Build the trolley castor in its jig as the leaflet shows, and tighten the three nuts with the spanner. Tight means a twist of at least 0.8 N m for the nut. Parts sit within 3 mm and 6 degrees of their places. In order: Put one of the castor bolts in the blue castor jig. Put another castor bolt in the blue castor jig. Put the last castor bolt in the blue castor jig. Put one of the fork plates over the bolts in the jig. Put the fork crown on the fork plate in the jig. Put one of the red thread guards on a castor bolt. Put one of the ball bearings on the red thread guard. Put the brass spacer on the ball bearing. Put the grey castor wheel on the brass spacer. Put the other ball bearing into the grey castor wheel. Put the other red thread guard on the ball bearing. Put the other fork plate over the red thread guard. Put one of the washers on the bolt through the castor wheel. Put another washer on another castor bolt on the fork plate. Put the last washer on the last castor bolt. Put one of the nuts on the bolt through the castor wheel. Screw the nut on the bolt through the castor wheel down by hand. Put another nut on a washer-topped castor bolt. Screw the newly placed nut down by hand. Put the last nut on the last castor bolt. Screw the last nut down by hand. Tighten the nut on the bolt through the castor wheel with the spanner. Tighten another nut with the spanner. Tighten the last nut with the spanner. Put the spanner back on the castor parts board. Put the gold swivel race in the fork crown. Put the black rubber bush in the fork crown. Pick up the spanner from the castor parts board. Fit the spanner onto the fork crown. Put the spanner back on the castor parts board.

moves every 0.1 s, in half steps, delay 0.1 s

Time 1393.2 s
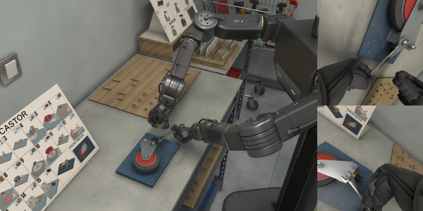C537 R501713492523595478422531555011t514523591i514556591m505536562r492534555l482533550e543635551 L514718500440500580500400500000t514456601i519452605m505460603r491464547l482465543e567649413

hold
L508500491500500500500
hold
hold
hold
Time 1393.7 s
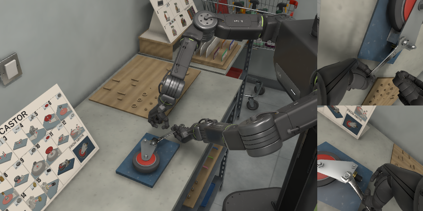C537 R501713492523595478422531555011t514523591i514556591m505536562r492534555l482533550e543635551 L515718500440500580500400500000t514456601i519452605m505460603r491464547l482465543e567649413

L512500484500508500500
L516500478500514500500
L516500478
hold
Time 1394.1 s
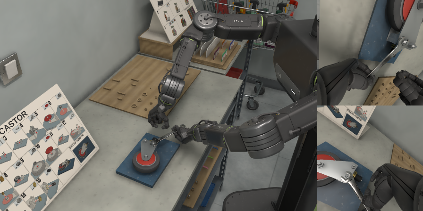C537 R501713492523595478422531554011t514523591i514556591m505536562r492534555l482533550e543635551 L515718499444500583501400500000t514456601i519452605m505460603r491464547l482465543e567649412

L511500485499502499500
L509500486
hold
hold
